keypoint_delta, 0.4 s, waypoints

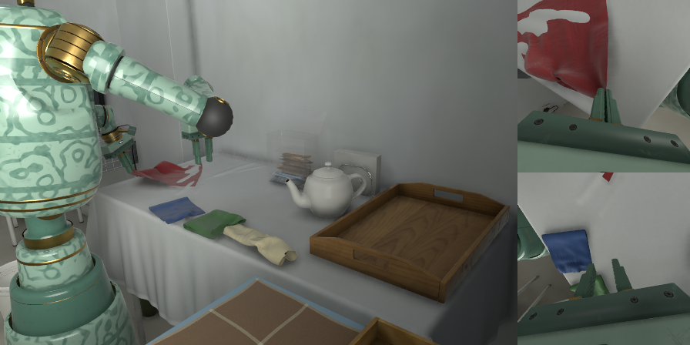R -187 354 1236, -1 100 0, 76 0 65, 30. L -480 432 1419, 30 95 12, -42 24 -87, 2. Base. Camera 495, -1 31 95, 100 5 0

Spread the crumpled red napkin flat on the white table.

R500500500 L480507485498501499494504491 B500500500
